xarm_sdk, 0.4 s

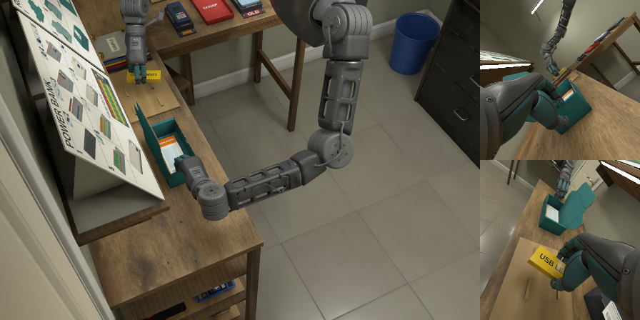R 511 -164 894, 10 -4 -99, 36 93 0, 38, tips 15 21 124, 24 75 125, 7 73 125, -10 43 55. L 516 255 863, 12 -51 -85, 9 86 -50, 28, tips 15 -25 124, 20 -68 126, 4 -68 125, -13 -69 121. Base. Camera 773 1122 2110, -26 -54 -80, -90 43 0
right.set_servo_cartesian([511.5, -164.4, 894.0, -179.9, 6.1, 158.9])
right.set_gripper_position(339)
right.move_thumb(15.2, 20.6, 124.2)
right.move_index(24.0, 74.7, 125.1)
right.move_middle(6.6, 73.0, 125.2)
right.move_ring(-9.9, 42.8, 55.5)
left.set_servo_cartesian([516.0, 255.2, 863.1, -149.3, 8.9, 179.0])
left.set_gripper_position(244)
left.move_thumb(14.8, -25.4, 124.4)
left.move_index(20.4, -67.8, 125.5)
left.move_middle(4.0, -68.0, 125.2)
left.move_ring(-12.9, -69.0, 121.1)
base.move(0.0, 0.0, 0.0)

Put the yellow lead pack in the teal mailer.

right.set_servo_cartesian([492.6, -60.4, 912.4, -180.0, 5.6, 135.5])
right.set_gripper_position(205)
right.move_thumb(14.8, 27.9, 123.0)
right.move_index(23.9, 73.1, 124.9)
right.move_middle(6.4, 67.4, 123.6)
right.move_ring(-9.9, 42.9, 55.2)
left.set_servo_cartesian([513.2, 255.1, 855.5, -150.1, 8.4, 178.8])
left.set_gripper_position(215)
left.move_thumb(14.9, -25.0, 123.9)
left.move_index(21.4, -64.7, 124.5)
left.move_middle(4.2, -63.8, 125.2)
left.move_ring(-12.9, -69.0, 121.0)
base.move(0.1, -0.2, 0.0)
